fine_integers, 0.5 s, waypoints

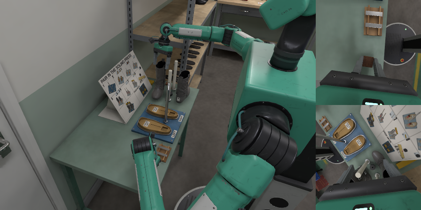R 587 -450 267, 0 26 -97, 91 -39 -10, 91. L 417 110 60, -3 -29 -96, -99 11 0, 31. Base. Camera 198 667 906, 26 -73 -63, -93 -36 4
58657,-44959,26656,-24497,-15888,-2125,9091,41671,11042,6027,19372,-21637,2880,3095,0,0,0

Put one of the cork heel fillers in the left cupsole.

62173,-52735,25576,-20544,-19660,-2846,9091,41698,11044,5973,19350,-21652,2924,11,-42,-17,11
